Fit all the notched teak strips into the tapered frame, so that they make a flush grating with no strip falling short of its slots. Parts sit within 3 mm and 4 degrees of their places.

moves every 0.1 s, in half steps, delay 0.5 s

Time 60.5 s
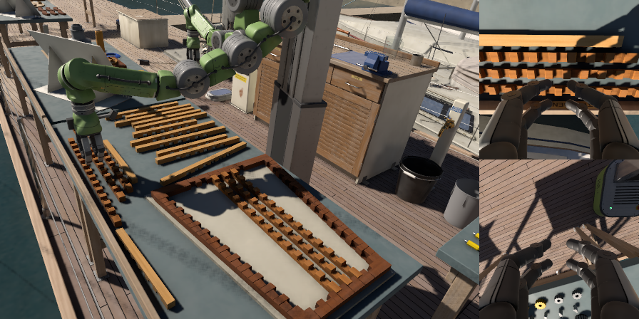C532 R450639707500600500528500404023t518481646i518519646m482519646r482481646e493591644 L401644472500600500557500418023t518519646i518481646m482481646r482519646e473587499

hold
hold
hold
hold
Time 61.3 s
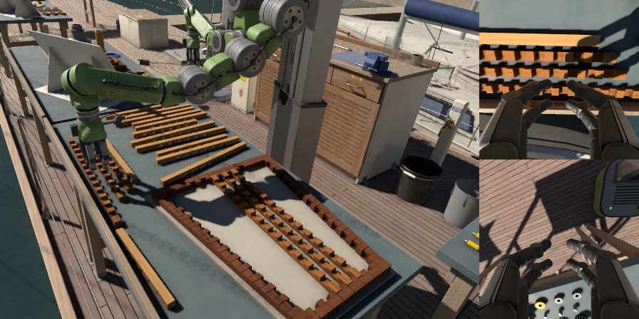C532 R450639707500600500528500404023t518481646i518519646m482519646r482481646e493591644 L407644464500600500558500419023t518519646i518481646m482481646r482519646e477590495

hold
hold
hold
L502498501500516500500
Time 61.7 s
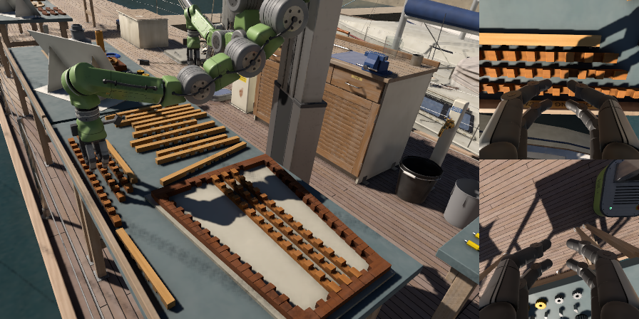C532 R451639707500600500528500404023t518481646i518519646m482519646r482481646e494591645 L406644464500600501558501419023t518519646i518481646m482481646r482519646e477590496

L501498502500536500500
L498498506500554500500
L498500506500564500500
L498498506500570500500
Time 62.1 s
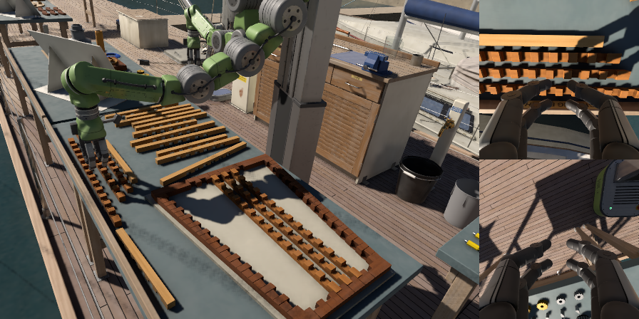C532 R451639708500600500528500404023t518481646i518519646m482519646r482481646e494591645 L406644466500600500558500419023t518519646i518481646m482481646r482519646e476590496

L501498504500572500500
L499498504500572500500
L498500506500572500500
L498498506500572500500
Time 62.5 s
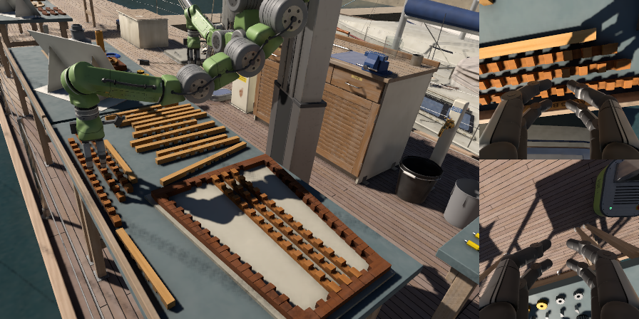C532 R451639708500600500528500404023t518481646i518519646m482519646r482481646e494591645 L405644466500600500538500408023t518519646i518481646m482481646r482519646e476589496

L500498506500570500500
L498498506501572502500
L498500506502572501500
L499498504500572500500
